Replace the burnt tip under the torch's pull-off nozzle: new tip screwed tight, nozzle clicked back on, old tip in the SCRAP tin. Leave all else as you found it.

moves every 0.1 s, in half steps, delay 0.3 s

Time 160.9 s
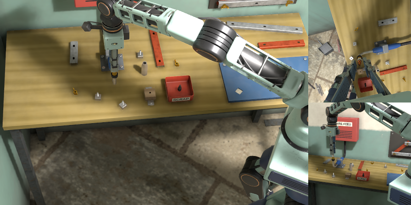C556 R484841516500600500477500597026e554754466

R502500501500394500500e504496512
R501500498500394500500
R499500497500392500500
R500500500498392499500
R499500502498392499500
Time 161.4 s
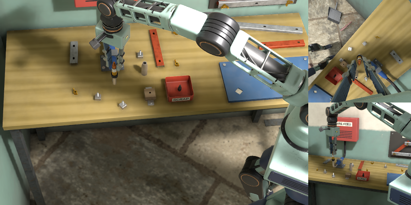C556 R484842516500600500405500532026e556752470

R500500500500392500500
R500500500500394500500
R500500500498394499500
R502502501498392499500
R500500500499392502500
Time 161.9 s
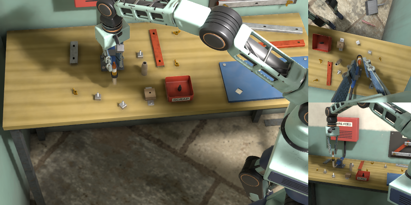C556 R484841516500600500423500436026e559751475

R500500500499392502500
R500500500500392500500
R500500500500392500500
R500500500498394499500
R501500498498392499500
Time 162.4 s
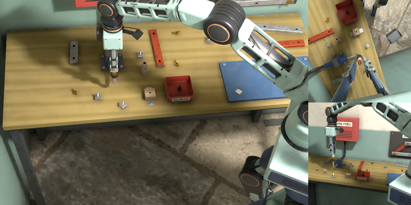C556 R484842516500600500516500401026e561750480

R500502500500392500500
R500500500499392502500
R500500500499392502500
R500500500500392500500
R501500498498398499500
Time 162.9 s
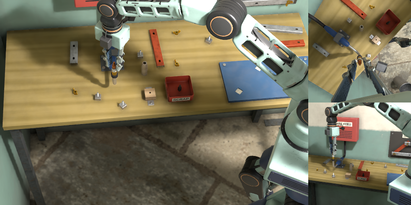C556 R484842516500600500592500462026e563751485

R500500500498414499500
R499500502499442502474
R500500500499492502500
R500500500500536500500
R501500498501574498500
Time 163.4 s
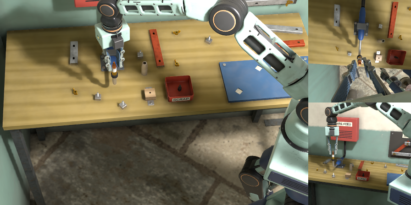C556 R484842516500600500587500549026e565753489

R500500500501598498500
R500500500503606499500
R500500500503608499500
R500500500501608498500
R498500499501606498500
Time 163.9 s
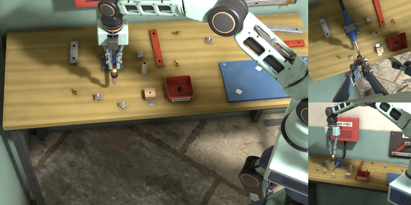C556 R484842516500600500600500496011e565752488

R498500499501606498500
R498500499501608498500
R498500499501608498500
R498500499501606498500
R498500499501606498500
